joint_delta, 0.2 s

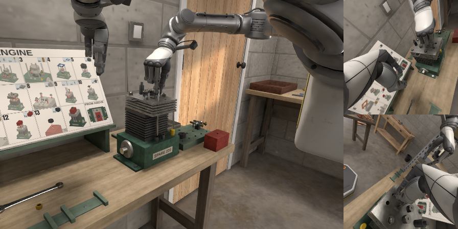R joints 87 49 -76 103 122 -53 -43, 582 -8 275, -2 8 -100, -25 97 8, 0, tips 17 38 134, 18 57 136, 7 48 68, -11 46 60. L joints 116 78 -115 129 77 -35 47, 595 194 351, 0 0 -100, -81 58 0, 14, tips 15 -31 134, 16 -74 136, 7 -47 80, -11 -43 71. Torso joints 690. Base. Camera 42 512 422, 64 -71 -29, -73 -68 6

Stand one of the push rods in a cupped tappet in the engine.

R501501501503500501503500t500513496i502488496m500500500r500500500 L500500500500499500501501t500500500i500500500m500500500r500500500 B500500500
